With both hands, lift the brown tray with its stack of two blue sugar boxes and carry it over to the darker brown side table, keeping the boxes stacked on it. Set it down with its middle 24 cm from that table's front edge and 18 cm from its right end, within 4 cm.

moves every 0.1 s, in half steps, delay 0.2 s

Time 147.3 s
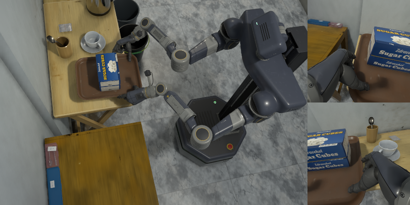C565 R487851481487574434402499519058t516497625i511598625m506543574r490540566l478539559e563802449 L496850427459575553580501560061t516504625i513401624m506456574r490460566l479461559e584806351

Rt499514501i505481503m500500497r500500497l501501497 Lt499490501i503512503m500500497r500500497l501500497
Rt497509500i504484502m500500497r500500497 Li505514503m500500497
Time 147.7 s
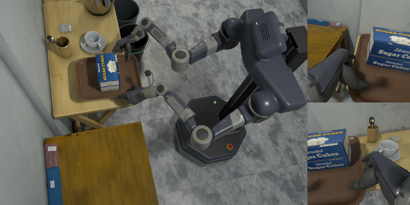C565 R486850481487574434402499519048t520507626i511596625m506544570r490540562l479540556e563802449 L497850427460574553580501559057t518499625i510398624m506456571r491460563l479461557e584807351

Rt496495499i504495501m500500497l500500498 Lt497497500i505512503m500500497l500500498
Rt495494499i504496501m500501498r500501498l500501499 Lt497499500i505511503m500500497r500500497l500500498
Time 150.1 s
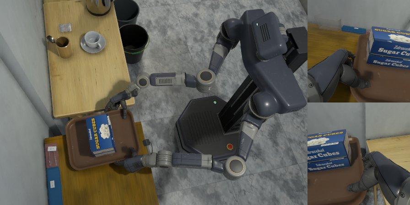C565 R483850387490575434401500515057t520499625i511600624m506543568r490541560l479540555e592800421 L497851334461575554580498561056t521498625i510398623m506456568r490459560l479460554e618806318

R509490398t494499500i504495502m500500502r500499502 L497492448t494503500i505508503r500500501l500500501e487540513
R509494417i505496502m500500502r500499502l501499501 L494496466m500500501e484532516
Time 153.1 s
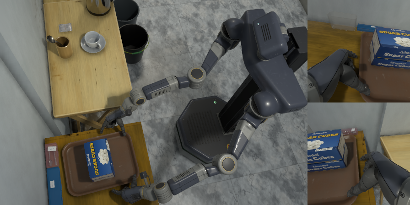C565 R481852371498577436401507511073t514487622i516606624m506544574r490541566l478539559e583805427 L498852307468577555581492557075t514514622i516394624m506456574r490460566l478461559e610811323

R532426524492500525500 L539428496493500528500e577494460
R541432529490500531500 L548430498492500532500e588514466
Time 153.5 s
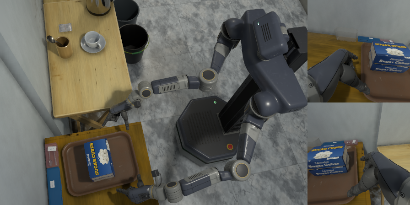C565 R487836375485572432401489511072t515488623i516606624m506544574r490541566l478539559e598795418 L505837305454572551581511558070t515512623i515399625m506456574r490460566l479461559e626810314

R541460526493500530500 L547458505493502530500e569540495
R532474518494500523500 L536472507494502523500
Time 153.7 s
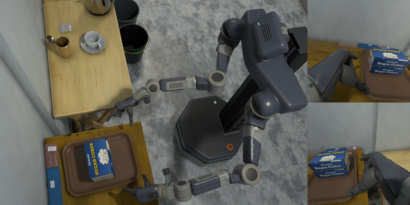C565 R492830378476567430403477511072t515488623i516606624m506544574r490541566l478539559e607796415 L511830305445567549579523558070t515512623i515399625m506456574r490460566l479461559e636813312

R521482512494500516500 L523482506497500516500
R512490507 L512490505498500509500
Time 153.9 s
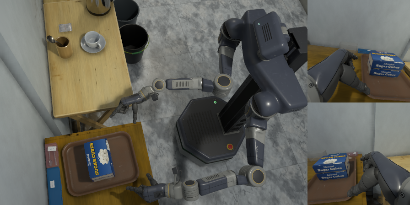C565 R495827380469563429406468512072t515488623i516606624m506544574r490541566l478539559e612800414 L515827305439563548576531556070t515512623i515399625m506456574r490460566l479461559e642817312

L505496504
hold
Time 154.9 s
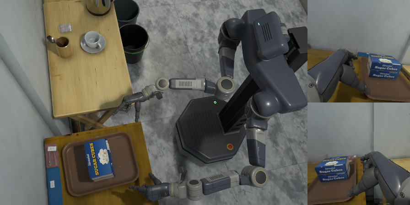C565 R496826381468561428407465512072t515488623i516606624m506544574r490541566l478539559e614802413 L516826306437561547575535556070t515512623i515399625m506456574r490460566l479461559e644819312

hold
hold
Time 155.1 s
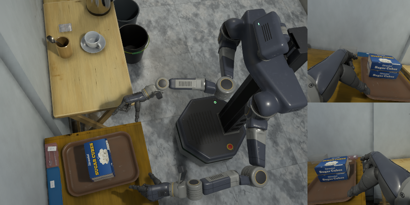C565 R496826381468561428407465512072t515488623i516606624m506544574r490541566l478539559e614802413 L516826306437561547575535556070t515512623i515399625m506456574r490460566l479461559e644819312

hold
hold
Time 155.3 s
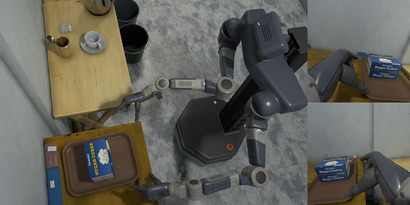C565 R496826381468561428407465512072t515488623i516606624m506544574r490541566l478539559e614802413 L516826306437561547575535556070t515512623i515399625m506456574r490460566l479461559e644819312

hold
hold
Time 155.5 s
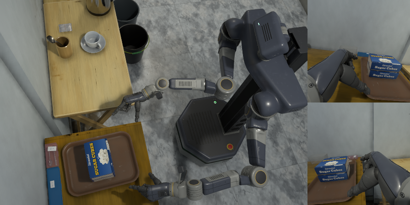C565 R496826381468561428407465512072t515488623i516606624m506544574r490541566l478539559e614802413 L516826306437561547575535556070t515512623i515399625m506456574r490460566l479461559e644819312

hold
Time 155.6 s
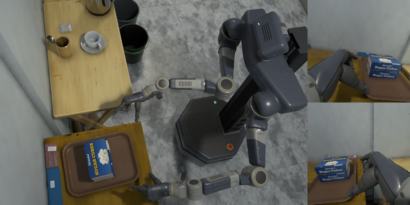C565 R496826381468561428407465512072t515488623i516606624m506544574r490541566l478539559e614802413 L516826306437561547575535556070t515512623i515399625m506456574r490460566l479461559e644819312

hold
hold
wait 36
done
